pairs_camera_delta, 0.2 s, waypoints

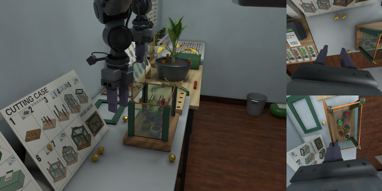R -14 -146 1026, -3 94 35, 97 11 -21, 3. L -77 30 777, -2 92 38, 55 -31 77, 42. Base. Camera 571, 3 -92 -38

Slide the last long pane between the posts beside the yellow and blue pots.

R: position x=+1 y=+1 z=+3 grip=-3 | L: position x=+0 y=+0 z=+0 | base forward=+0 left=+0 turn_left=+0.0
